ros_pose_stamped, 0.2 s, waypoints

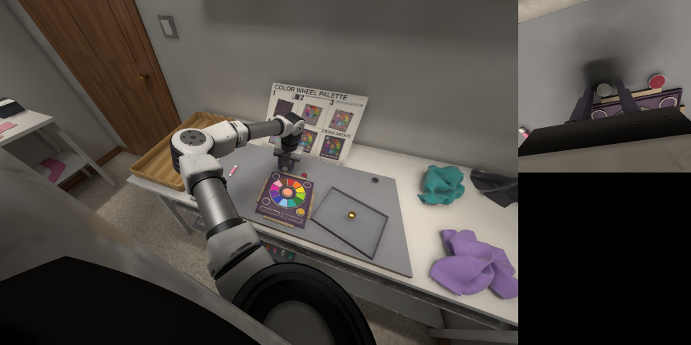R 761 173 795, 0 0 -100, 11 -99 0, 43. Base. Camera 239 36 1360, 59 30 -75, 46 -89 0
pose: {position: {x: 0.7613, y: 0.1735, z: 0.7948}, orientation: {x: -0.999, y: -0.055, z: -0.002, w: 0.001}}
gripper: {position: 0.0426}
base: {forward: 0.0000, left: 0.0000, turn_left: 0.000}

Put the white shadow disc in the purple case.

pose: {position: {x: 0.7611, y: 0.1737, z: 0.7949}, orientation: {x: -0.999, y: -0.055, z: -0.002, w: 0.001}}
gripper: {position: 0.0218}
base: {forward: 0.0004, left: -0.0006, turn_left: 0.000}
